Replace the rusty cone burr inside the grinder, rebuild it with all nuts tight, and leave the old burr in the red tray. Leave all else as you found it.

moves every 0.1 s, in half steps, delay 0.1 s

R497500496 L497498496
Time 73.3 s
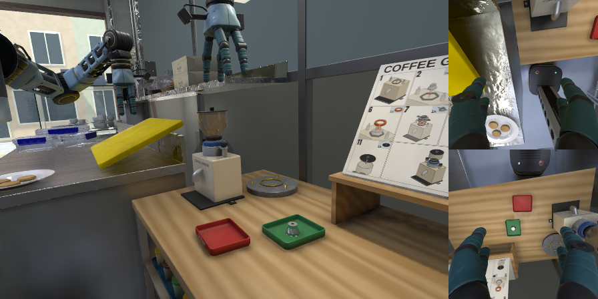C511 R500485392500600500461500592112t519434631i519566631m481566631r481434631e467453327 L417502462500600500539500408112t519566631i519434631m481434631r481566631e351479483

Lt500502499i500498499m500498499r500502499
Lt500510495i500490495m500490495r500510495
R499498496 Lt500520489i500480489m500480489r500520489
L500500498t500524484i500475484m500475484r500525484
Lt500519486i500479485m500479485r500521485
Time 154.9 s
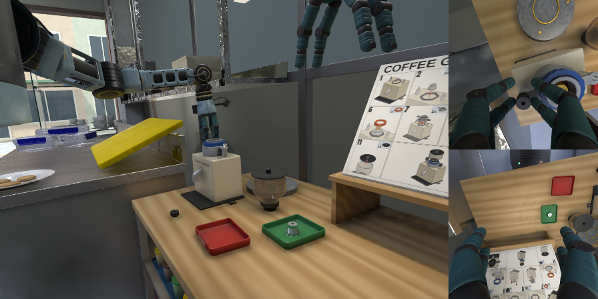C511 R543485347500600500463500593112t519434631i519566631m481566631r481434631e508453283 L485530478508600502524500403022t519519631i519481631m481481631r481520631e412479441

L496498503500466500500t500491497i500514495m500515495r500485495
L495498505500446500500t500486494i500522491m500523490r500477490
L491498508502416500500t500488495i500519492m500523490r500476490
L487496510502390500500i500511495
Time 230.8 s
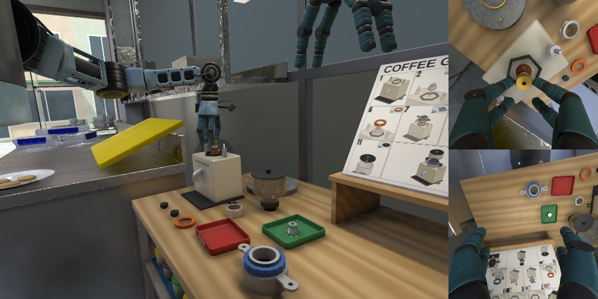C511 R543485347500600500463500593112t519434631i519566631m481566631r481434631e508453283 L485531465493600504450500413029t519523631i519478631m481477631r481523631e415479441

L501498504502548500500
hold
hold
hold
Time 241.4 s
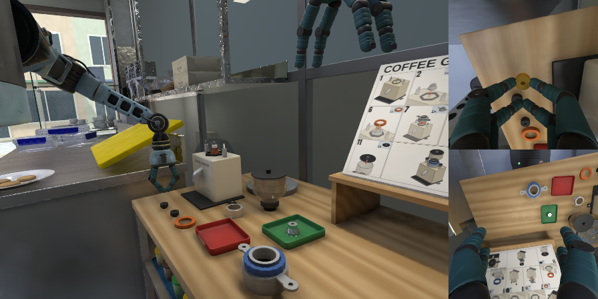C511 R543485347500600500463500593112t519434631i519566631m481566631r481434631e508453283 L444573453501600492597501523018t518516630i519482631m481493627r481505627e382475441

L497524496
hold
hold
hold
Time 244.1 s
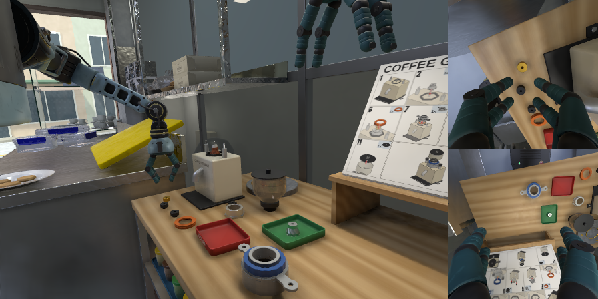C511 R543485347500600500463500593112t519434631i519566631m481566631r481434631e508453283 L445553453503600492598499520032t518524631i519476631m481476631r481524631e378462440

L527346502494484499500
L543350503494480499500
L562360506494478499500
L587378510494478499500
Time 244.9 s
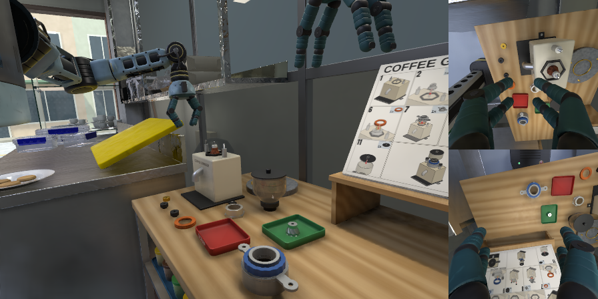C511 R543485348500600500463500593112t519434631i519566631m481566631r481434631e508453283 L473513458507599486590499543031t518524631i519476631m481476631r481524631e398478443

L627536507498484500500
L586564504500486500500
L545576501502490498500
L516578499502494498500
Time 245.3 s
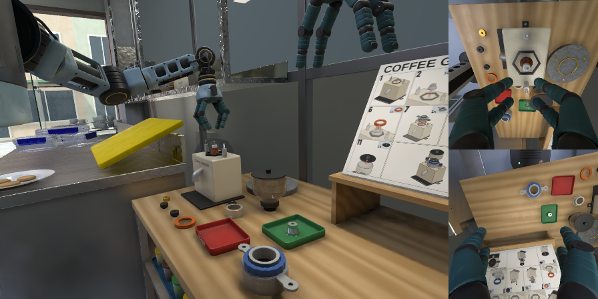C511 R544485347500600500463500593112t519434631i519566631m481566631r481434631e508453283 L491524459508598485586501550031t518524631i519476631m481476631r481524631e416484439

L504576497
L500566498
L499556496
L499534496
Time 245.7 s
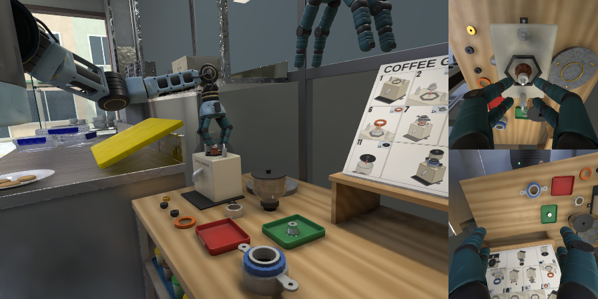C511 R543485347500600500463500593112t519434631i519566631m481566631r481434631e508453283 L491535459508598485586501551031t518524631i519476631m481476631r481524631e415488438

hold
hold
hold
hold
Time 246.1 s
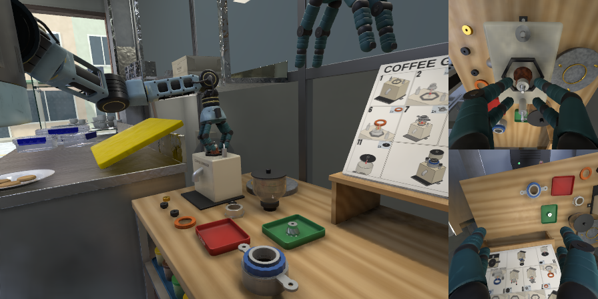C511 R543485347500600500463500593112t519434631i519566631m481566631r481434631e508453283 L491536459509598485586500551031t518524631i519476631m481476631r481524631e415489438

hold
hold
hold
L497498496
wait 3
Lt500489500i500511500m500512500r500488500
Li500512500
Lt500488500i500512500m500512500r500488500
Lt500499499i500503498m500503498r500497498
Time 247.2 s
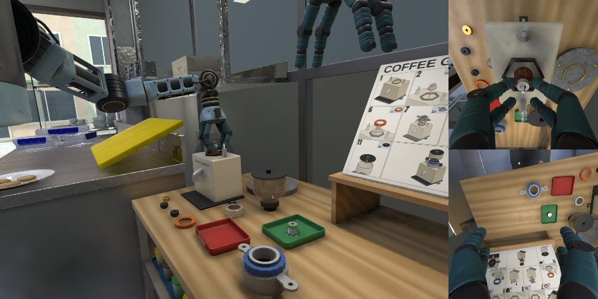C511 R543485347500600500463500593112t519434631i519566631m481566631r481434631e508453283 L491536459509598485586500551018t518517632i519482632m481485631r481515631e415489438

Lt500496497i500508496m500505497r500496497
Lt500495497i500510495m500505496r500496497
L497490496t500492497i500512496m500507497r500493497
L497472496r500495499
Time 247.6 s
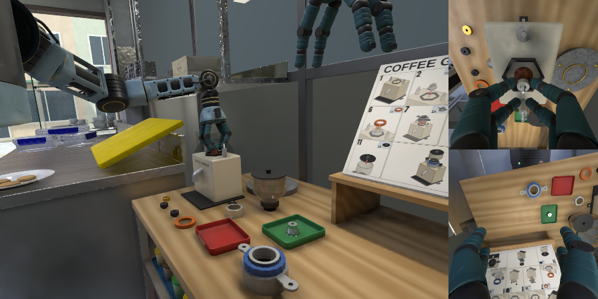C511 R543485347500600500463500593112t519434631i519566631m481566631r481434631e508453283 L491536459509598485586500551017t518517631i519483631m481492628r481509628e415489438

L497450496
L499428496t500493498
L499414496
L499408492
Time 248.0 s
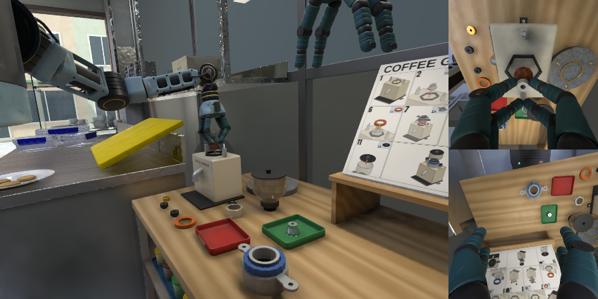C511 R543485347500600500463500593112t519434631i519566631m481566631r481434631e508453283 L491526459509598485586500551017t518516631i519483631m481493628r481507628e415485439

L499426472
L500460441
L503500406
L505536382
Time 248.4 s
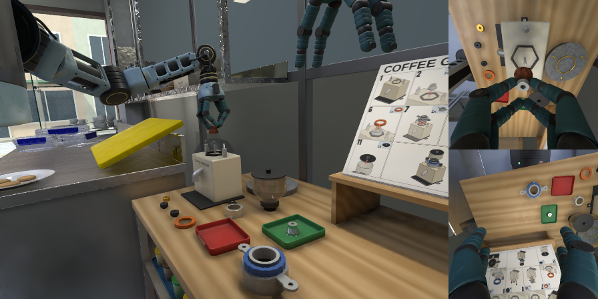C511 R543485347500600500463500593112t519434631i519566631m481566631r481434631e508453283 L491517451509599486586499551017t518516631i519483631m481493628r481507628e415484440

L504558368
L504572364
L503578362
L504580364e508554474
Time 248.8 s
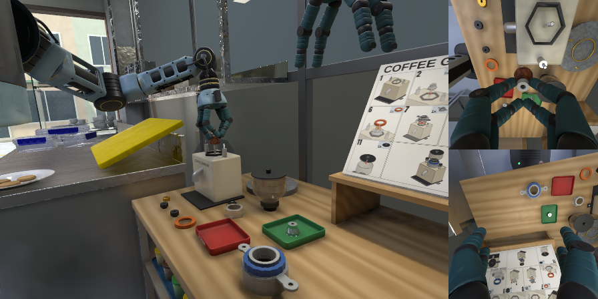C511 R543485347500600500463500593112t519434631i519566631m481566631r481434631e508453283 L492527431509599486586499551017t518516631i519483631m481493628r481507628e412490438

L506582363
L506582363
L504582366
L502586368
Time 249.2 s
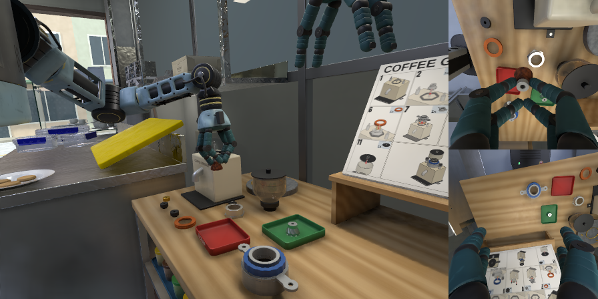C511 R543485347500600500463500593112t519434631i519566631m481566631r481434631e508453283 L494542408509599486586500551017t518516631i519483631m481493628r481507628e416500432

L502586380
L503586398
L502576425
L500562453
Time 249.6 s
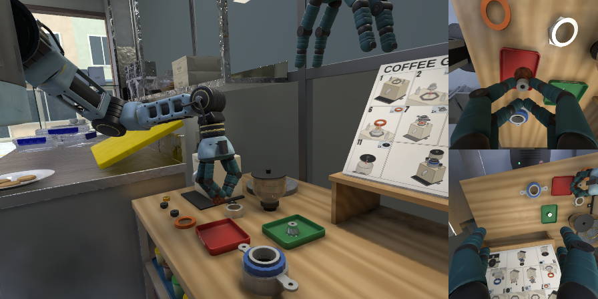C511 R544485347500600500463500593112t519434631i519566631m481566631r481434631e508453283 L495559387508599485586500551017t518516631i519483631m481493628r481507628e420508425

L498540478
L499520492
hold
hold
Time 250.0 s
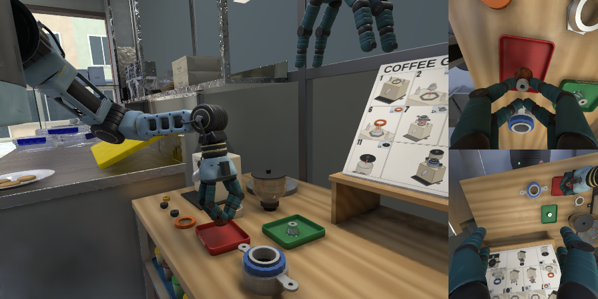C511 R543485347500600500463500593112t519434631i519566631m481566631r481434631e508453283 L495564384509599485586500551017t518516631i519483631m481493628r481507628e420510423

hold
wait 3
L498498500
hold
hold
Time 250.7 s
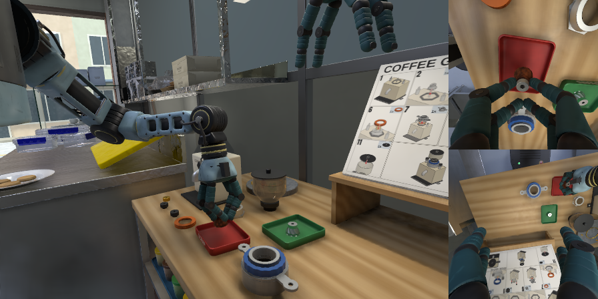C511 R543485347500600500463500593112t519434631i519566631m481566631r481434631e508453283 L495564384509599485586500551017t518516631i519483631m481493628r481507628e420510423

hold
L498520498
L498538498
L498550498
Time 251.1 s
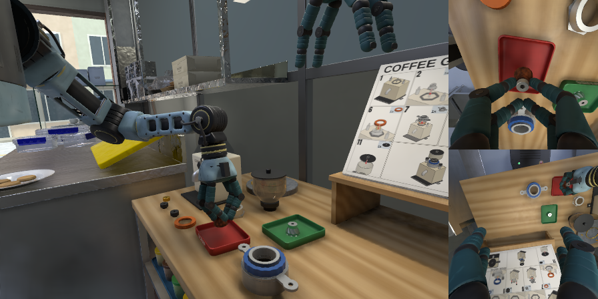C511 R543485347500600500463500593112t519434631i519566631m481566631r481434631e508453283 L495567384509599485586500551017t518516631i519483631m481493628r481507628e420511422

L498542498
L498528500
hold
L498502498
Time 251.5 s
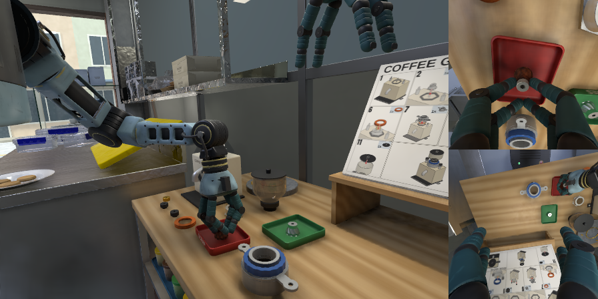C511 R544485347500600500463500593112t519434631i519566631m481566631r481434631e508453283 L495573384509599485586500551017t518516631i519483631m481493628r481507628e419512421

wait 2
Lt500497499i500506498m500501500r500499500
Lt500499500i500499500m500501500r500501500
Lt500502500i500498500m500498500r500502500
Lt500504500i500496500m500496500r500504500
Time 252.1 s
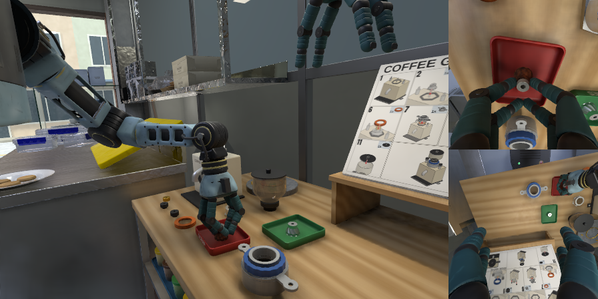C511 R543485347500600500463500593112t519434631i519566631m481566631r481434631e508453283 L495573384509599485586500551020t518517631i519482631m481493628r481508629e419512421

Lt500508500i500493500m500489501r500512501
Lt500508500i500494500m500487502r500513502
Lt500503500i500497500m500488502r500511502
Lm500492502r500507501
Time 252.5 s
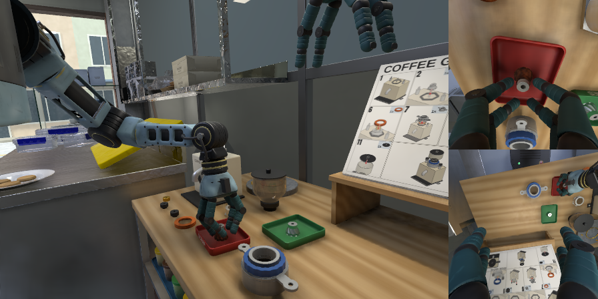C511 R543485347500600500463500593112t519434631i519566631m481566631r481434631e508453283 L495573384509599485586500551033t518525631i519476631m481483629r481518630e419512421

L498486498r500504501
L498466498m500497501
L500440500500498498500
L504418499495494497500r500501500
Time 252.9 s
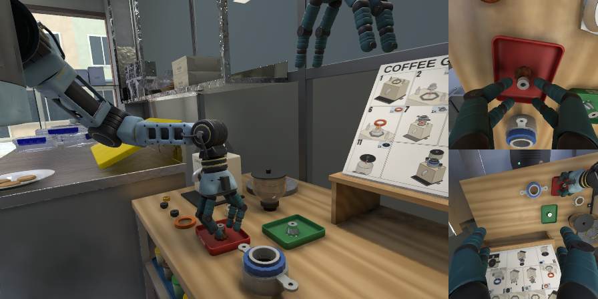C511 R544485347500600500463500593112t519434631i519566631m481566631r481434631e508453283 L495570384509599485586500551032t518524631i519476631m481477631r481523631e419511422

L531414501490490491500
L573426502486484486500
L616450505481480485500
L647476506481480485500
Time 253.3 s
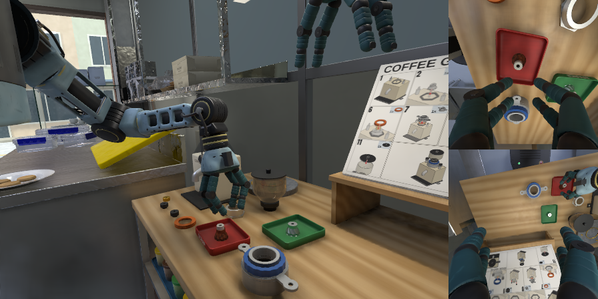C511 R543484347500600500463500593112t519434631i519566631m481566631r481434631e508453283 L506555385517596479581498558032t518524631i519476631m481476631r481524631e424509422

L655502507481480485500
L653522507481480485500
L625538506483480485500
L582546503485482484500
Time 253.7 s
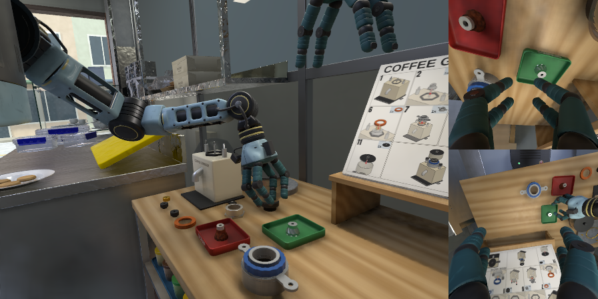C511 R544485347500600500463500593112t519434631i519566631m481566631r481434631e508453283 L532558386526592470574501567032t518524631i519476631m481476631r481524631e441506411

L541542501490486487500
L514524502494492491500
L502510502
hold
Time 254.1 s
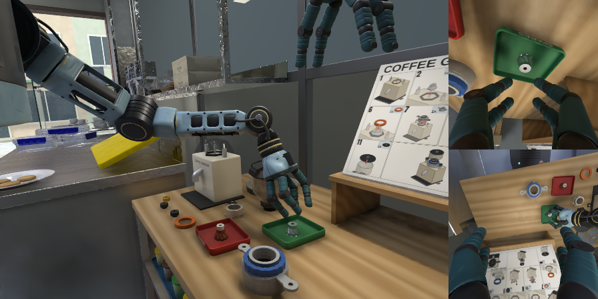C511 R543485347500600500463500593112t519434631i519566631m481566631r481434631e508453283 L538563386533588467570501571032t518524631i519476631m481476631r481524631e443507408

hold
hold
L500502500500484500500
L502506502500470500500
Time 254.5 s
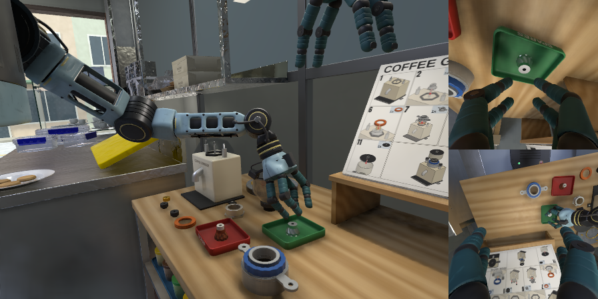C511 R544485347500600500463500593112t519434631i519566631m481566631r481434631e508453283 L538564387534588468568500573032t518524631i519476631m481476631r481524631e443508408

L504508501500460500500
L504510501500460498500
L502520500500472498500
L502528500
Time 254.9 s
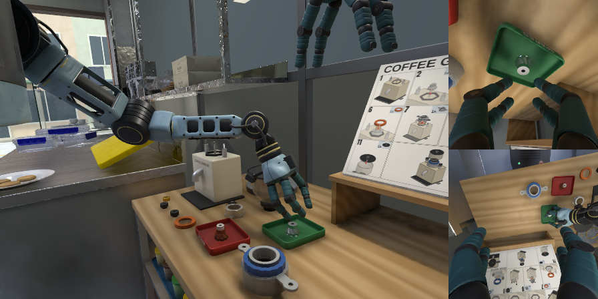C511 R543485347500600500463500593112t519434631i519566631m481566631r481434631e508453283 L539565387540588475552500585032t518524631i519476631m481476631r481524631e440510408

L500534498500496500500
L498532498
L496522499
hold
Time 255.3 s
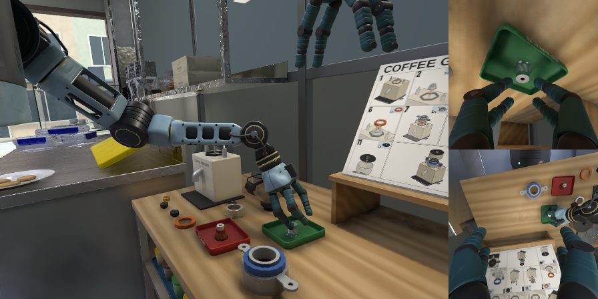C511 R544485347500600500463500593112t519434631i519566631m481566631r481434631e508453283 L540571387541588477549500587032t518524631i519476631m481476631r481524631e441511406

hold
hold
hold
Lt500488500i500512500m500512500r500489500
hold
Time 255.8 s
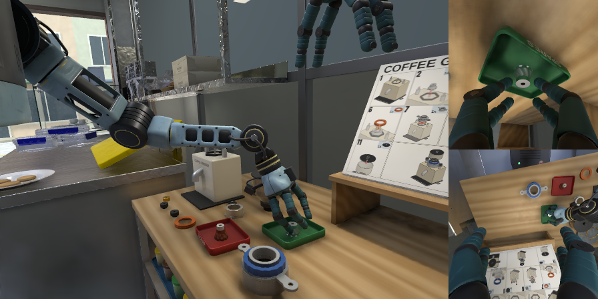C511 R544485347500600500463500593112t519434631i519566631m481566631r481434631e508453283 L539572387541588477549500587022t518519631i519480631m481480631r481520631e441511406

Lt500488500i500512500m500512500r500488500
Lt500499499i500504498m500502499r500498499
Lt500497497i500509495m500504497r500496497
Lt500496497i500510495
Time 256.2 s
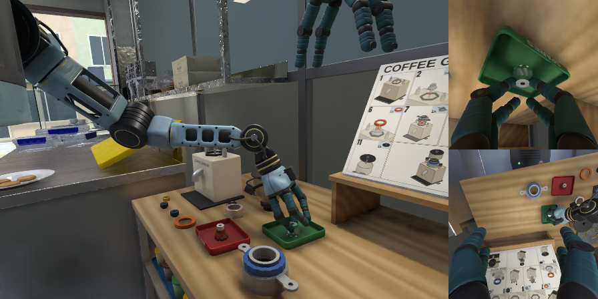C511 R543485347500600500463500593112t519434631i519566631m481566631r481434631e508453283 L539572387541588477549500587018t518517631i519482632m481487630r481513630e441511406

L500488498t500492498i500512496m500507498r500493498
L498466498t500491498
L498440500m500504499
L494418503500502500500
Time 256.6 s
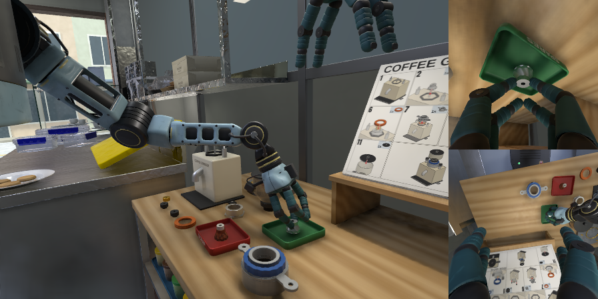C511 R544485347500600500463500593112t519434631i519566631m481566631r481434631e508453283 L539566387541588477549500587017t518516631i519483631m481493628r481507628e440510407

L485400519500506500500e493484530
L469388544500510502500
L453382571500510502500
L440386591500510500500
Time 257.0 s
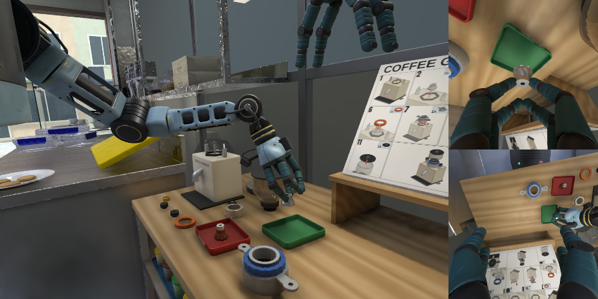C511 R544485347500600500463500593112t519434631i519566631m481566631r481434631e508453283 L535549394540588476552499585017t518515631i519483632m481493628r481507629e437507415

L432392602500510500500
L429400609500510500500
L425408612498510502500
L422416616498512502500
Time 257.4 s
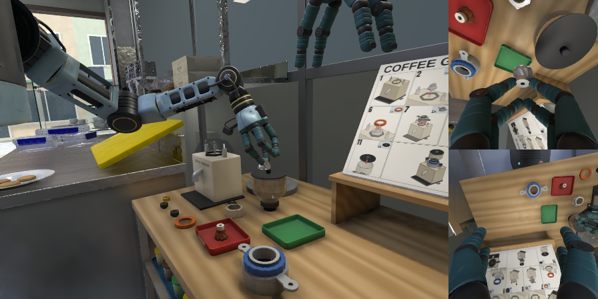C511 R543485347500600500463500593112t519434631i519566631m481566631r481434631e508453283 L521530415539588474557499582017t518515631i519483632m481493628r481507629e426501427

L421424621500512502500
L417434625500512502500
L416446627500512502500
L412458630500512500500
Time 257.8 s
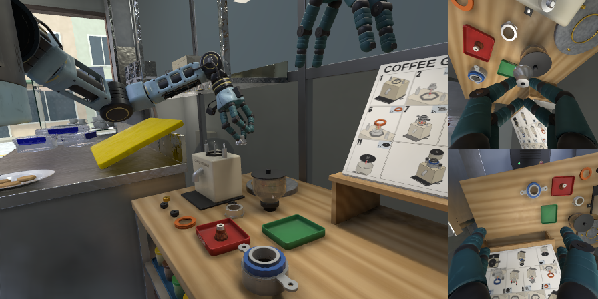C511 R543485347500600500463500593112t519434631i519566631m481566631r481434631e508453283 L509520434537588471562499578017t518515631i519483632m481493628r481507629e416493436

L412474630500512500500
L414492628500510500500e466476518
L428510605500510500500
L451528571500508500500
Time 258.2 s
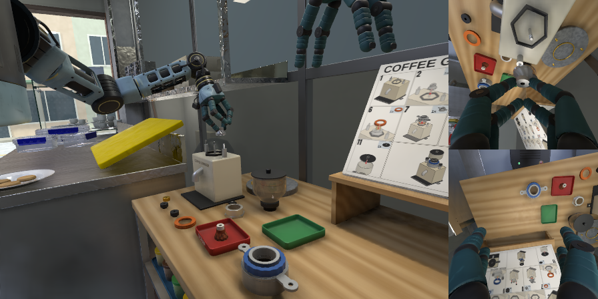C511 R543485347500600500463500593112t519434631i519566631m481566631r481434631e508453283 L494518456535588468567500574017t518515631i519483632m481493628r481507629e408489439

L474530537500506502500
L488520512
L494506501502502502500
hold
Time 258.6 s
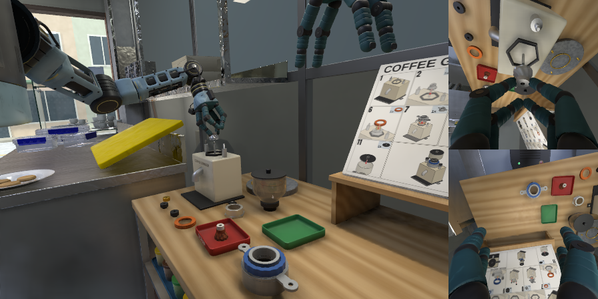C511 R544485347500600500463500593112t519434631i519566631m481566631r481434631e508453283 L491522460534588467570500572017t518515631i519483632m481493628r481507629e408489439

hold
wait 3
L499496496
hold
hold
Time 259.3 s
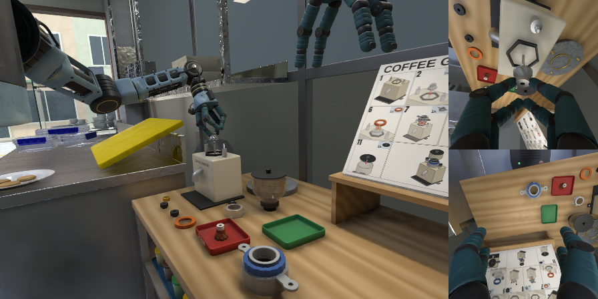C511 R543485347500600500463500593112t519434631i519566631m481566631r481434631e508453283 L491522460533588468570500572017t518515631i519483632m481493628r481507629e408489439

hold
L499500496
L499504496
L499510496
L499514496
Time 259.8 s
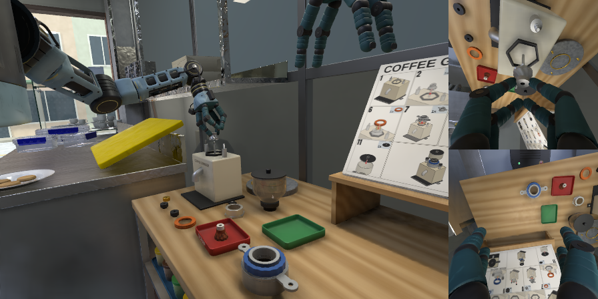C511 R543485347500600500463500593112t519434631i519566631m481566631r481434631e508453283 L491523460533588468570500572017t518515631i519483632m481493628r481507629e408489439

L500516498
L498516498
hold
hold
